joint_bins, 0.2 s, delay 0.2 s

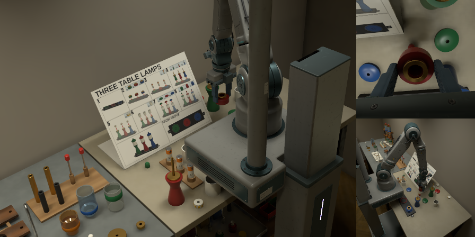R joints 23 30 1 139 -2 11 -20, 364 -122 909, 0 0 -100, -1 -100 0, 55. Torso joints 607. Base. Camera -784 909 1899, 67 -47 -57, -62 -78 -7

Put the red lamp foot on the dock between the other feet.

127 129 128 127 128 129 128 104 128 101 128 128
